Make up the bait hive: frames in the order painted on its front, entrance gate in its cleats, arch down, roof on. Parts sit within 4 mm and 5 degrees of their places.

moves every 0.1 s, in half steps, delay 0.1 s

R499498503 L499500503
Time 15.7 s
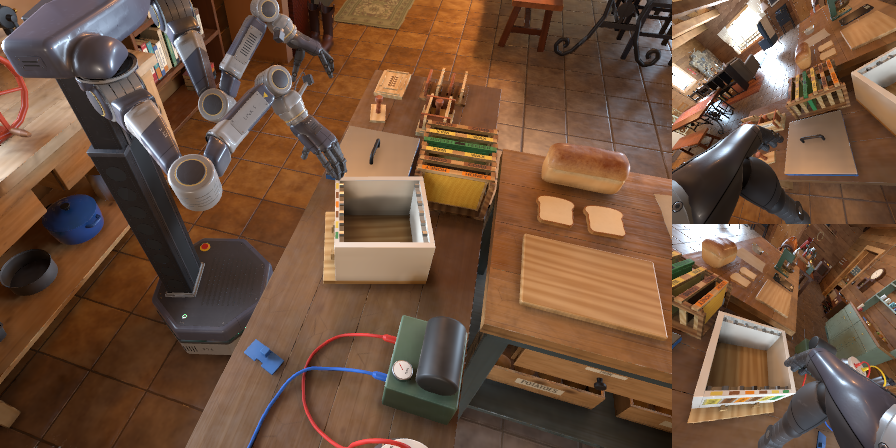C549 R490683462502600501586499449096t515488623i521606624m504606625r487607622l472604602e427648409 L481677558503600496401503485096t515512623i521394624m504394625r487393622l472396602e413677518

B502499495
B507497482
R497500499 B513494465
R501502496 L501500496 B519492451
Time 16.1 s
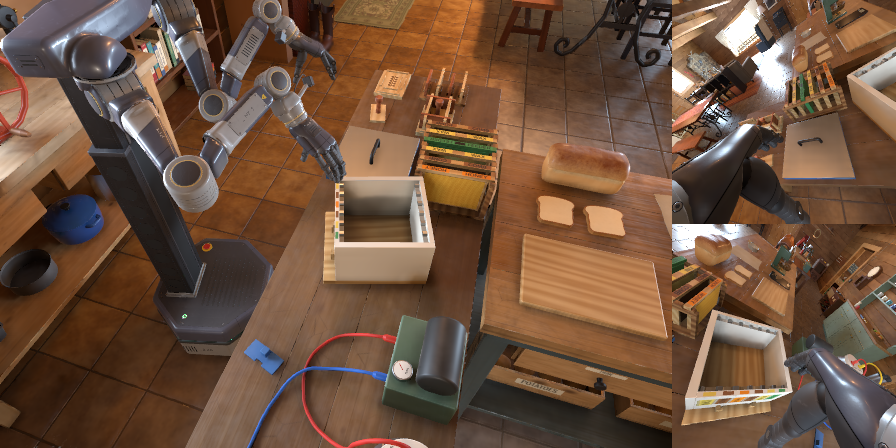C549 R490682454502600501583499444096t515488623i521606624m504606625r487607622l472604602e424648404 L485677550503600496400503491096t515512623i521394624m504394625r487393622l472396602e416677513

B523490441
B525489436
B524489437
B522490443
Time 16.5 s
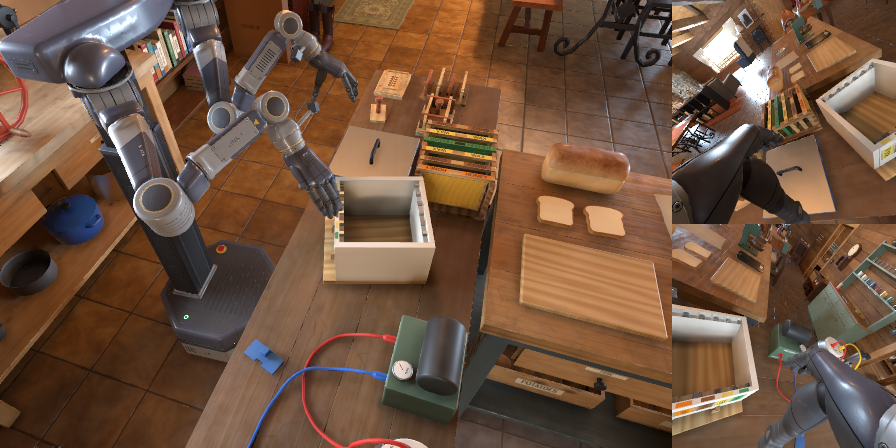C549 R488683427502600501572500431096t515488623i521606624m504606625r487607622l472604602e415648392 L499677523502600496400502507096t515512623i521394624m504394625r487393622l472396602e423677501

B518492453
B512494467
B505497484
B503499491
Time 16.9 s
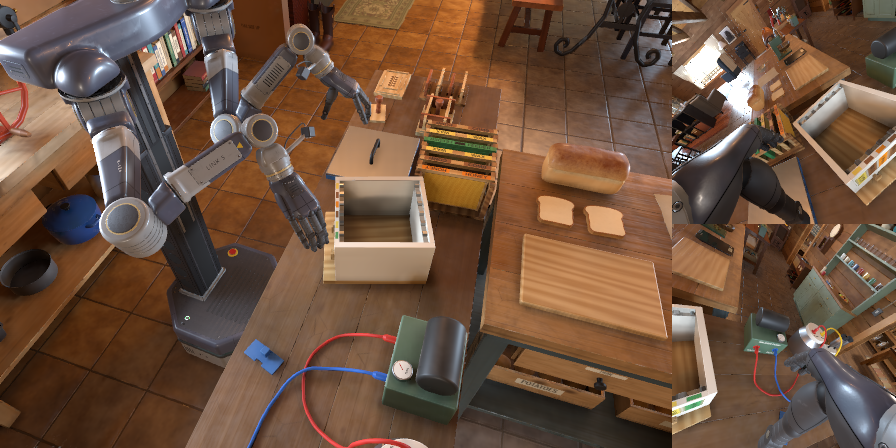C549 R481683408502600501563500422096t515488623i521606624m504606625r487607622l472604602e404648381 L505677501502600496402502520096t515512623i521394624m504394625r487393622l472396602e428677488

B508500481
B516500464
B522499449
B526498440
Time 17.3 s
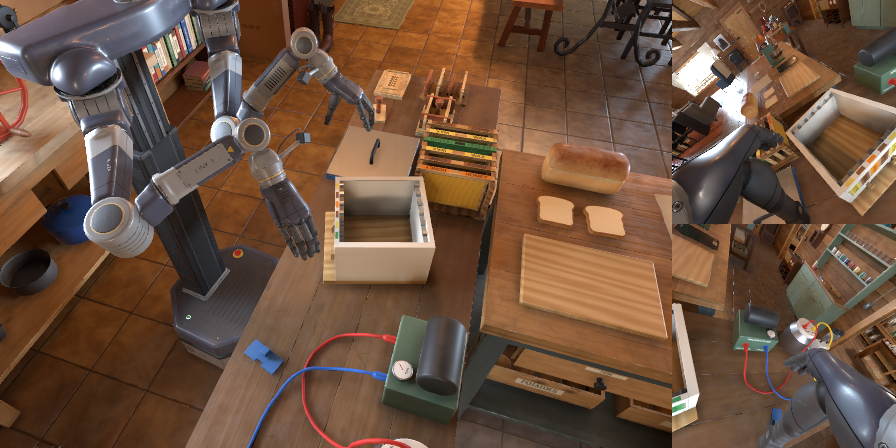C549 R477682399502600500557499418096t515488623i521606624m504606625r487607622l472604602e400648378 L508676491502600495404503528096t515512623i521394624m504394625r487393622l472396602e431677483

B528498436
B527498437
B523498444
B518498456
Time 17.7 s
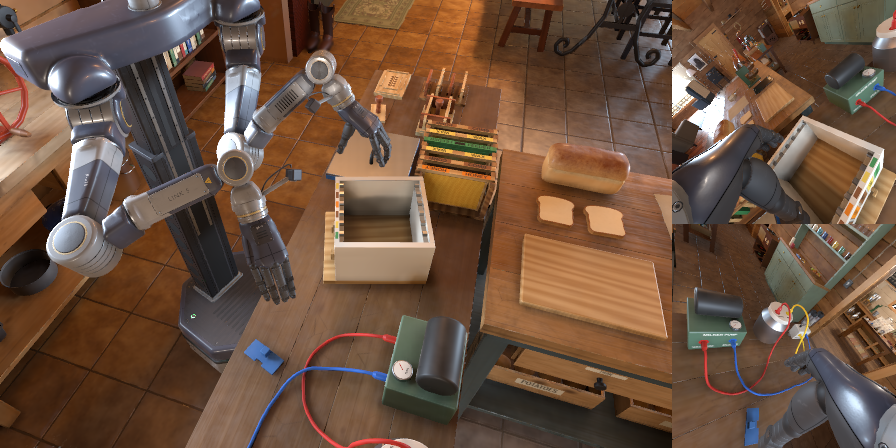C549 R467683374502600500540500408096t515488623i521606624m504606625r487607622l472604602e385648370 L515677458500600495411502546096t515512623i521394624m504394625r487393622l472396602e436677467

B512499472
B505500488
hold
hold
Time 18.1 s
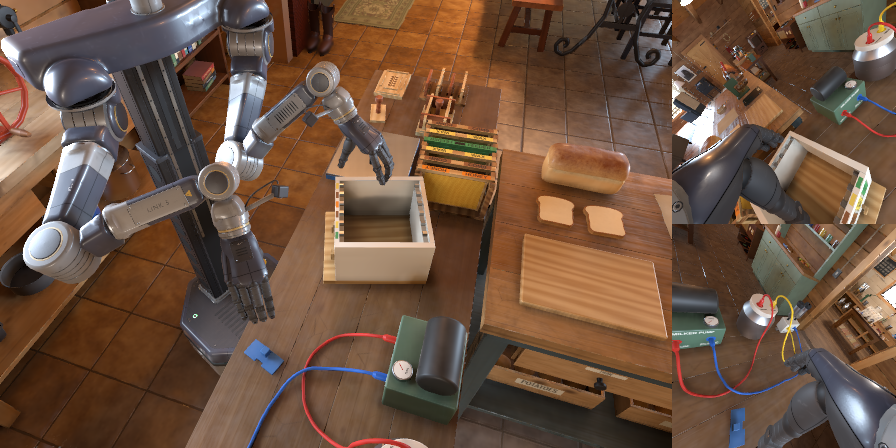C549 R460683366502600500533500406096t515488623i521606624m504606625r487607622l472604602e377648367 L514677446500600495415502552096t515512623i521394624m504394625r487393622l472396602e437677459

hold
hold
L501500498
hold
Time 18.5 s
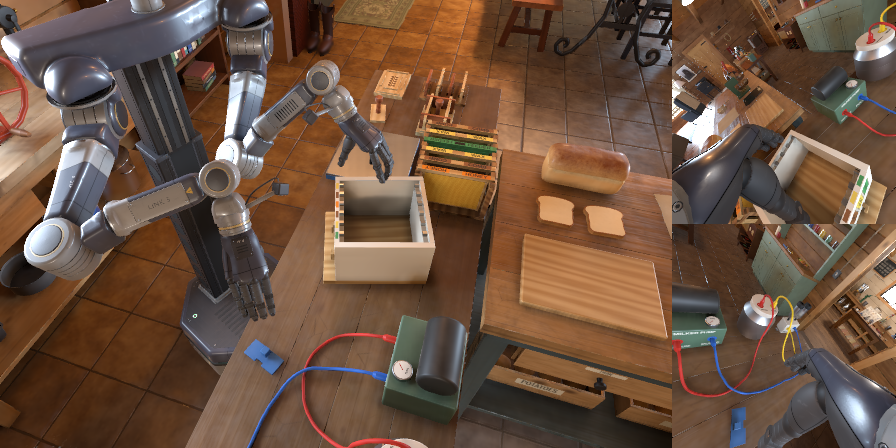C549 R460683367502600500533499406096t515488623i521606624m504606625r487607622l472604602e378648367 L514677447500600495415503552096t515512623i521394624m504394625r487393622l472396602e437677459

hold
hold
E502500
E516498
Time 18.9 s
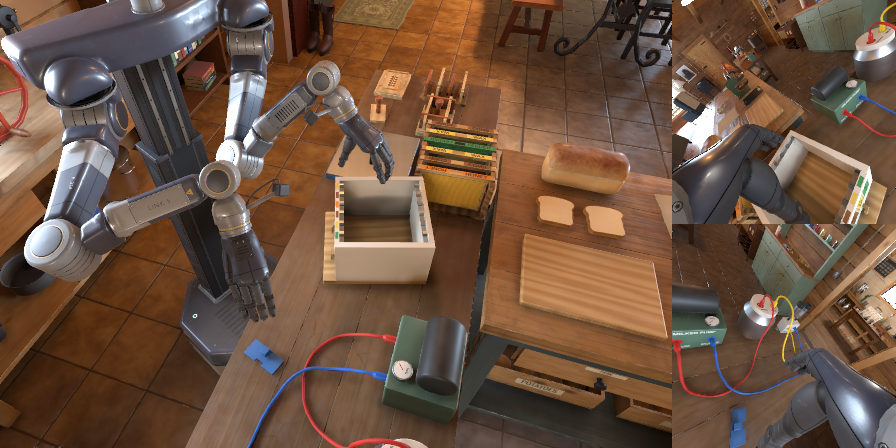C549 R461683367502600500533499406096t515488623i521606624m504606625r487607622l472604602e378648367 L515677447500600495415503552096t515512623i521394624m504394625r487393622l472396602e437677459

E543495
E576492
E607488
E630486
